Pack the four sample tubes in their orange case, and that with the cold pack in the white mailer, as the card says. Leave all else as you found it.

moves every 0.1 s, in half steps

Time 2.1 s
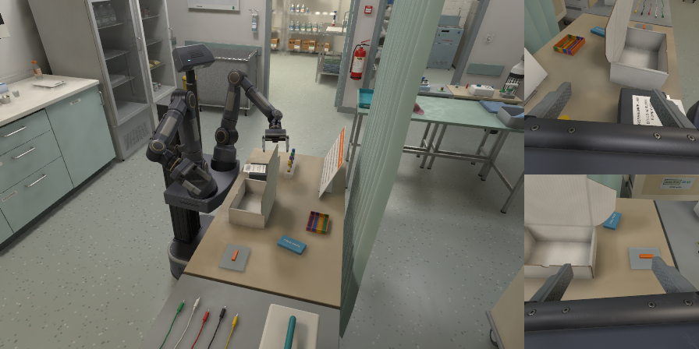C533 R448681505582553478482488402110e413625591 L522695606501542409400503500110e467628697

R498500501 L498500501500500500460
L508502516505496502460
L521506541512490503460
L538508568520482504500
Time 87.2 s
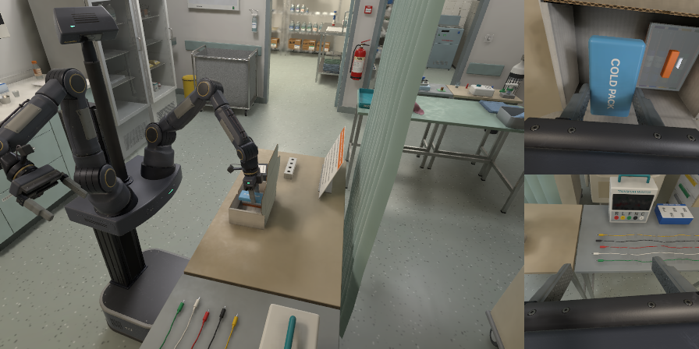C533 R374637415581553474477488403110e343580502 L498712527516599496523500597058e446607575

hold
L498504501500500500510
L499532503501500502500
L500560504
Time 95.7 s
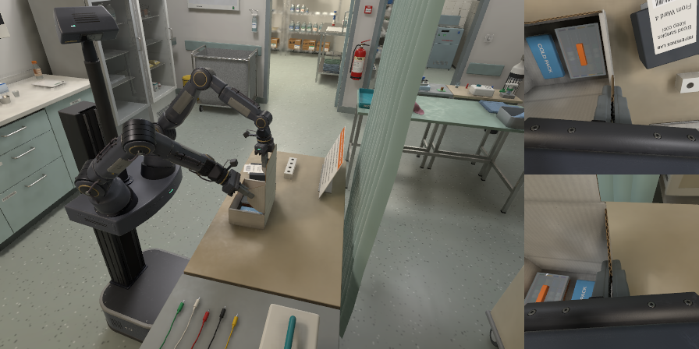C533 R496693507581558492491499400002e409607463 L508694566507600497538500592002e438598589

R488506526500550480500 L476510480492448484500
R481514520497534470500 L473516488490464474500
R474520514493516461500 L471524498488482464500
R469526510491506456500 L469530505487494458500
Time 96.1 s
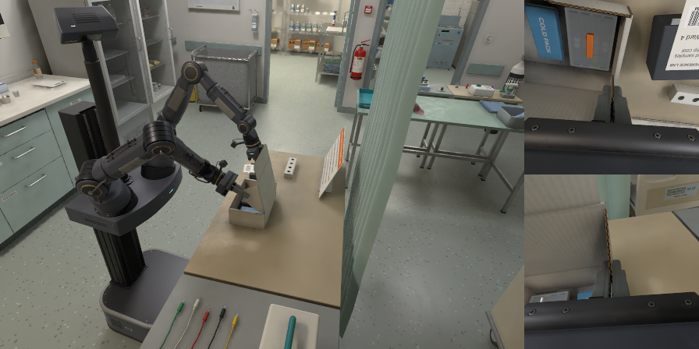C533 R491697511589536473470502405002e419615478 L502699564532595493517502599003e429592589

R471528509488502455500 L472534506489498457500
R475530507489500457500 L476536505490500459500
R480526505490500465500 L478530501491500467516
R486516502494500477500e518546540 L485520500493500481500
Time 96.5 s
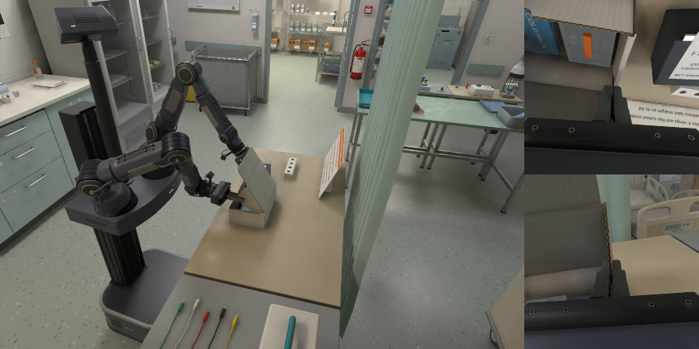C533 R486703512596507471471504404002e428630489 L498705565558580486518504598003e425589579

R490508502496500486500 L490512498498500490500
L496506500498500496500
R497498499498500496500
hold
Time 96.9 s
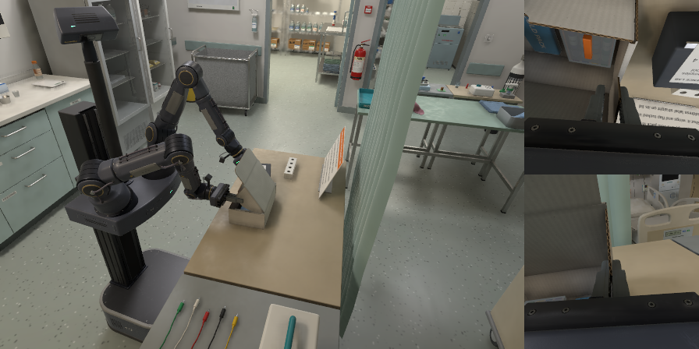C533 R486704512596503472472504404002e429633493 L497706565561578485518505598019e426590575

hold
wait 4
R499498498
R501498497
hold
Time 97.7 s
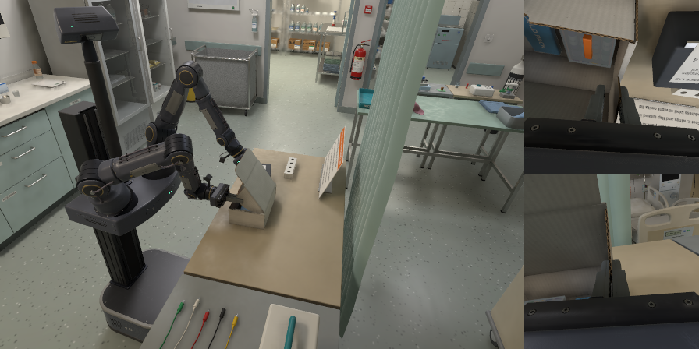C533 R486704512596503472472504404002e429633492 L497706565561578485518505598019e426590576

hold
hold
L479476503
L461452507501500502500
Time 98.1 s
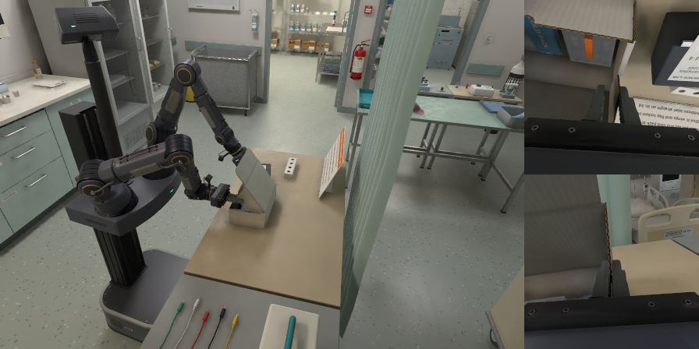C533 R486704512596503472472504404002e429633492 L495703566561578485518505598019e424589577

L451432509500500504500
L449422508498498510540
L450408506497492521540
L455396503496488530540e413494607
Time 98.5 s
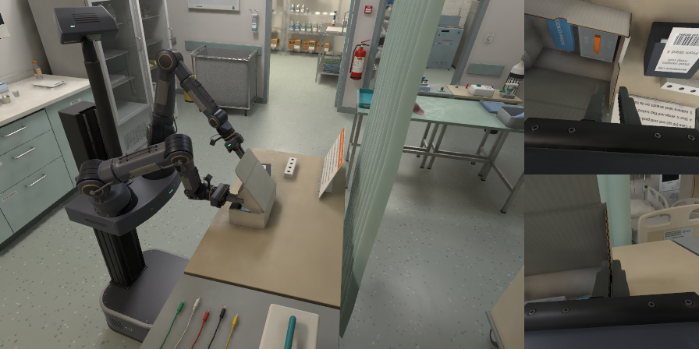C533 R486704512596503472472504404002e429633492 L484685567552584486514509599025e403581593

L468388497496480535540e444506590
L484382494495468537536
L502390486495458537500
R497498499 L518404476495450531500
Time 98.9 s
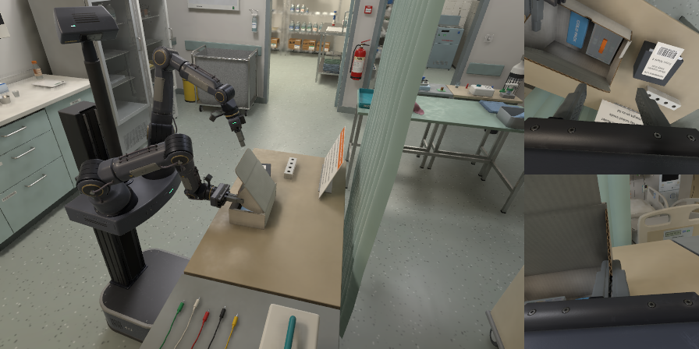C533 R486704512596503472471504404002e430633492 L483661566530595492485513598068e396582603

L531424466493444523500
L539448464491440518500
L544466462490438511500
L542482458487438506500
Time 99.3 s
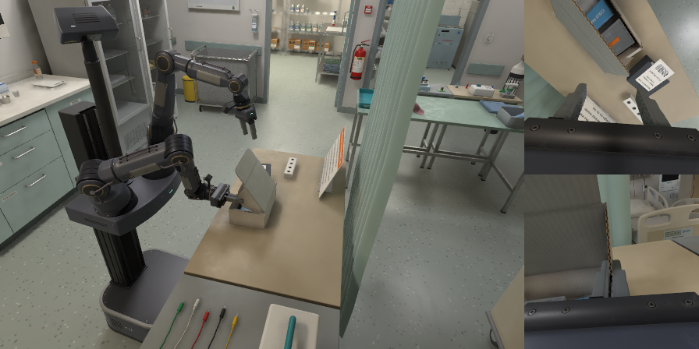C533 R486704512596503472471504404002e430633492 L492651558521598497442515580068e404581585

L537496456486440502500
L533508456485440500500
L524520452483440497500
L514532454484444494500
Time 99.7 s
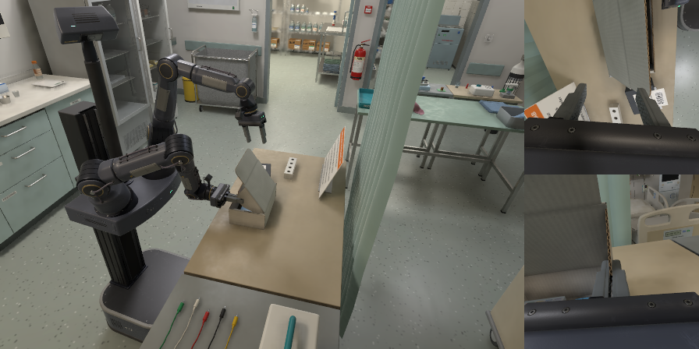C533 R486704512596503472471504404002e430633492 L498654548523597495413523544068e410583572

L500548458484452494500
L490560469487466495500e496506467
L480558485492482497500
L471548500
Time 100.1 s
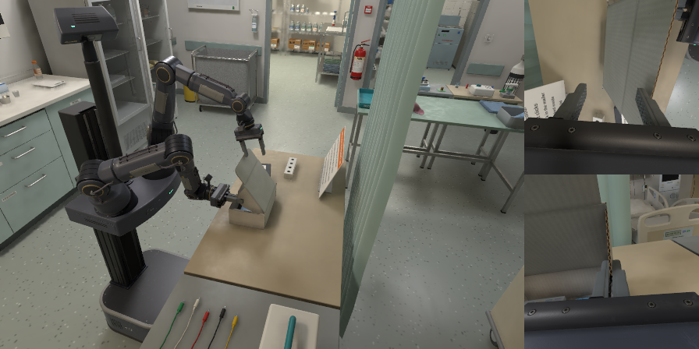C533 R486704512596503472472504404002e429633492 L496667543527596493406527522068e409584566

L464538508
L460536510
L464544508
L468552506
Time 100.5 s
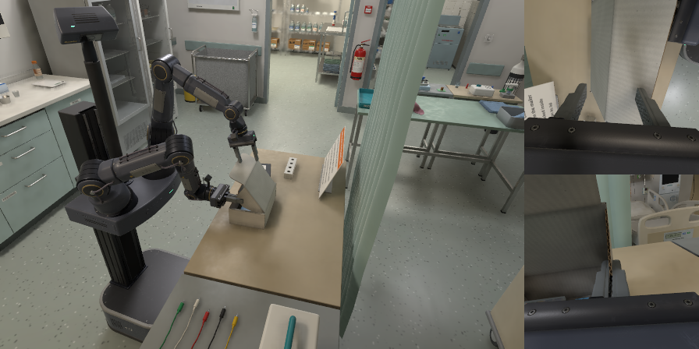C533 R486704512596501472472504404002e430634493 L489676545527596493407528522068e406583567

L479558503
L489560501
R499498498502502504500 L500552500501500502500
R499498498502502504516 L504540498
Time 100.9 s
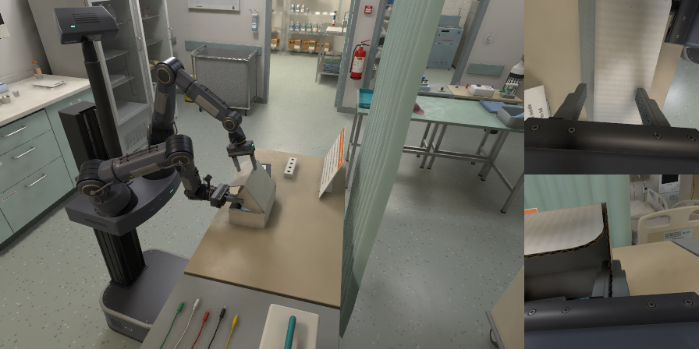C533 R486704512596502471471504404002e430634493 L488687545527596493406528522068e410585564

L504526498
L504518498
hold
hold
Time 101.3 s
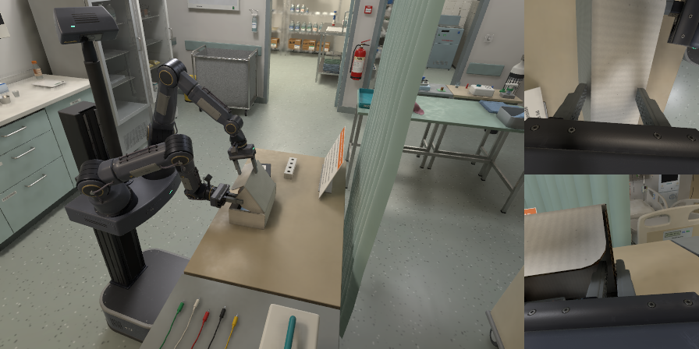C533 R486704512596502471471504404018e430634493 L489690544526596493406527522068e412586563

hold
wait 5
R497500503
hold
hold
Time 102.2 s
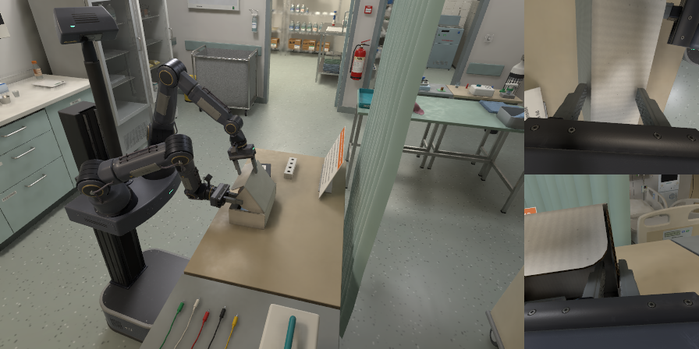C533 R486704512596502471471504404018e430634493 L489690545526596493406527522068e413586563

hold
R478504504499496503500
R459508508500492509500
R451512509502484519500
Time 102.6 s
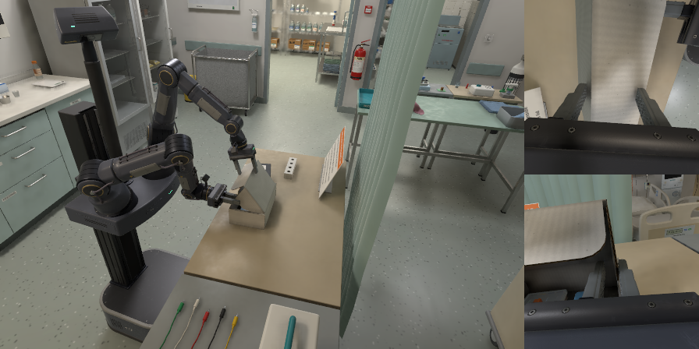C533 R482705513596505474474503404018e429633493 L489690545526596493406527522069e413586563

R459516501503476530500
R487520473502470537500
R515520451501468539500
R517522461500478529500
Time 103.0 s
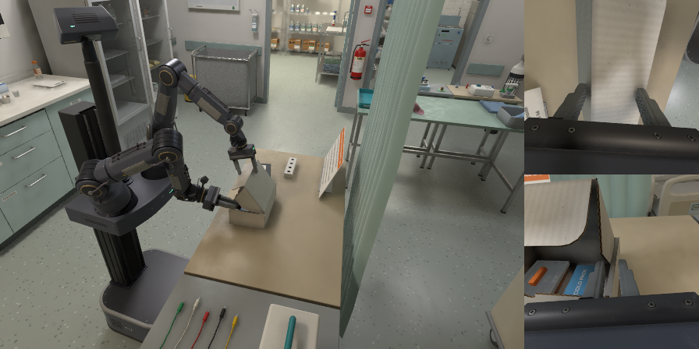C533 R479710509595530494494500400018e423621478 L489690545526596493406527522069e413586563

R510524484500488515500e489488472 L500500500
R504524498501494506500 L500506500
R501518502 L502512499
L504524498501498497500
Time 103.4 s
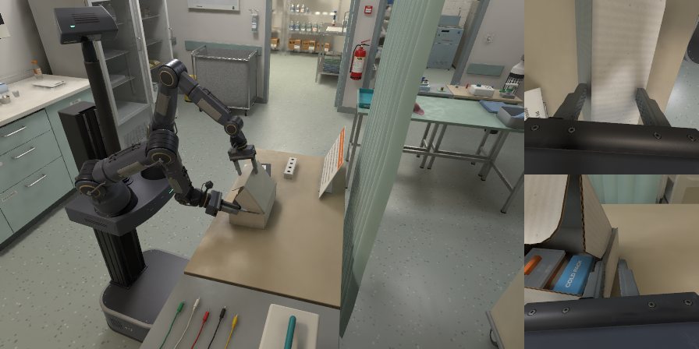C533 R480713507593536500500500400018e423621474 L489691544526596493406527522068e413587562

R498510501499500503500 L506536499500498496500
L506542499497500495500
L506544499497500495500
L502542499498498490500
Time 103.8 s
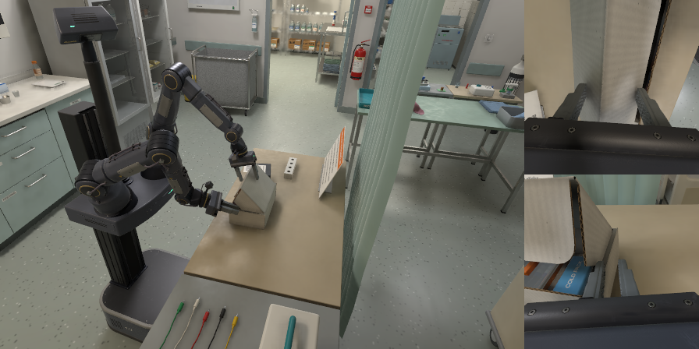C533 R480713507593536500500500400018e423622474 L491700544529595493407530522069e418590559

L498542501497500484500
L494540501494500478500
L492536502495500480500
R497510499 L488526503500500500500
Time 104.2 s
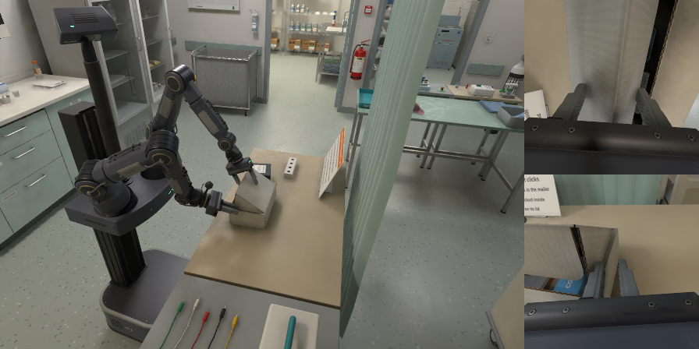C533 R480713507593536500500500400018e423622474 L490708544543590490412544520070e421591559

R495506498 L484516503504500522500
R475484494 L484512503508500536500
R457460487 L485514505510500540500
R453448480 L486514504510500540500
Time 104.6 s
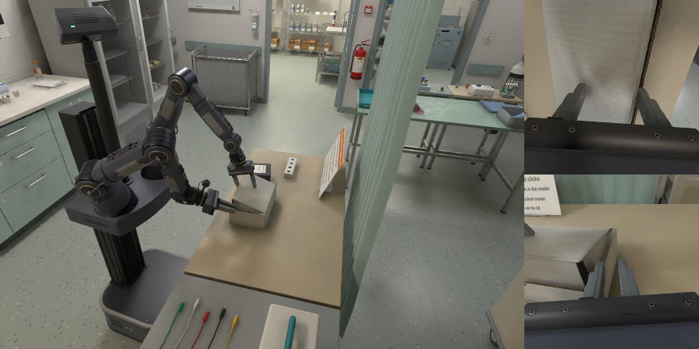C533 R476710505593537500500500400018e419617472 L488711545523597495405524522070e424594557

R458452475 L488516503508500541500
R466460469e461458478 L490516502508500541500
R475466465e460462476 L492514502509500538500
R483472464 L495512503507500530500
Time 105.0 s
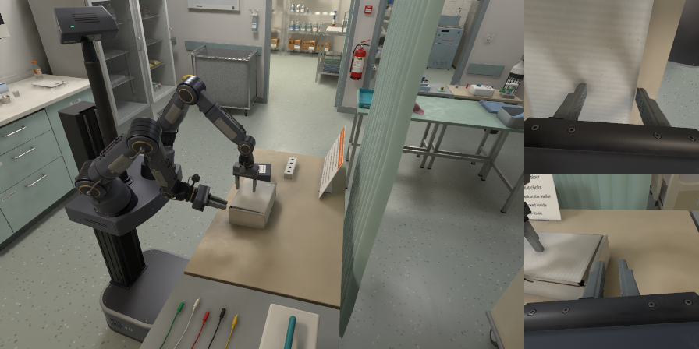C533 R468701499593537500500500400018e411607467 L486714545495600501403495523068e433601553

R486476465 L496510502506500522500
R488480470 L496506502503500512500
R490484478 L496508502
R495490489
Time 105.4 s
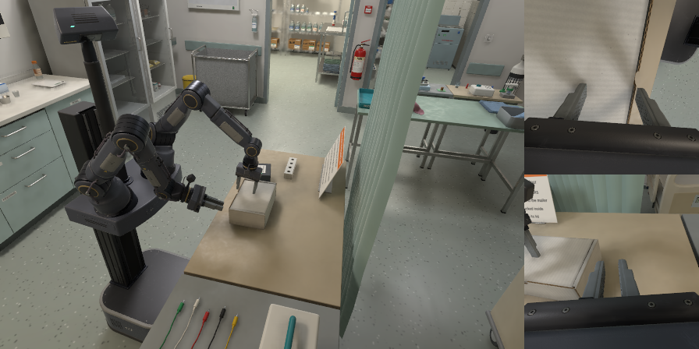C533 R466696492593537500500500400018e404603462 L486715545486599503404486523068e436604552

hold
R500500500
hold
L496504502
L496482502
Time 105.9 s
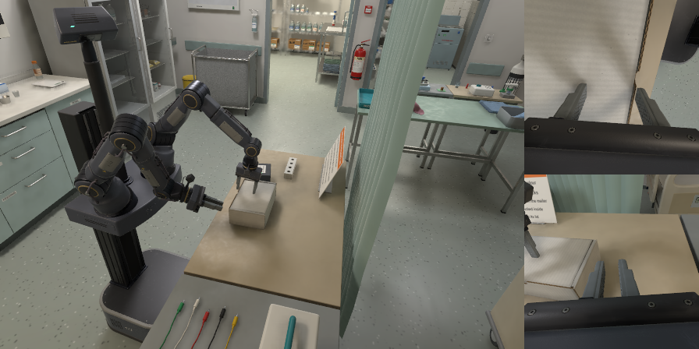C533 R466696492593537500500500400018e403603461 L486715545487599503404486523068e436604552

L495460504500500504500
L496452515490500498500
L494460529478502490500
L492466559464504479500
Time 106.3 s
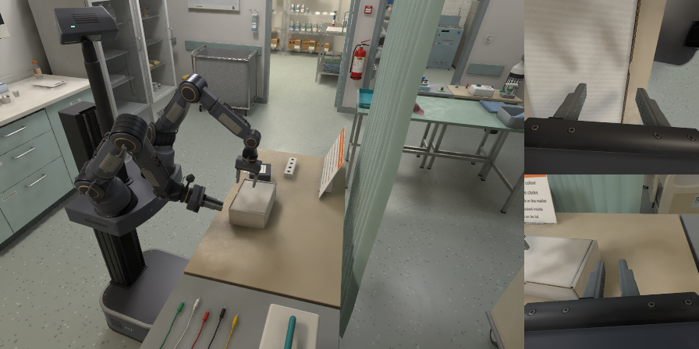C533 R466696492593537500500500400018e403603462 L486707548489599495403490524068e432598560

L493470585453502471484
L491472599452500463500
L490478597458498458500
L491482590466498456500
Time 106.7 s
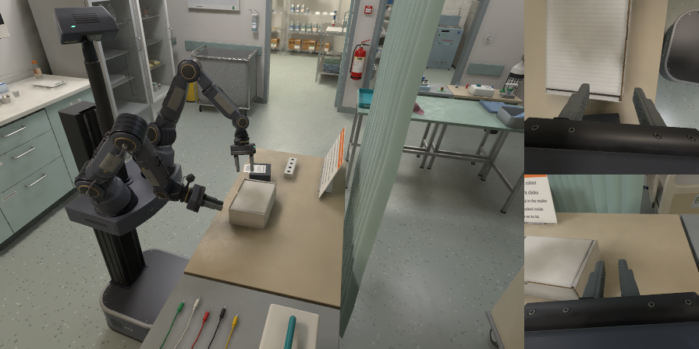C533 R466696492593537500500500400018e403603462 L484701568515591462406525522053e423589594

L491488581474496459500
L488496578477496460500
L485504577482496460500
L485510577485496458500
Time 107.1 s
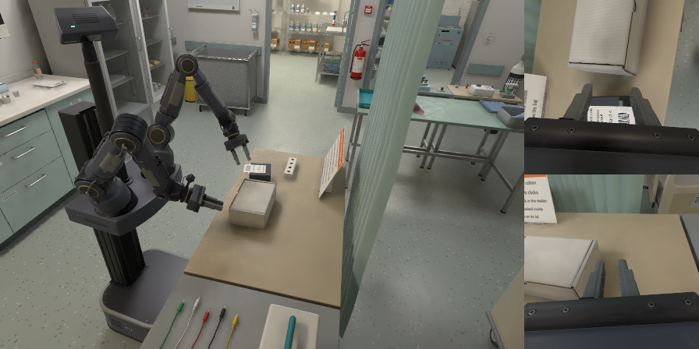C533 R466696492593537500500500400018e403603461 L482700585542574448417555512052e416590611

L481520579487496458500
L478532590488496455500
L481536577491496462500
L488536554496498473500
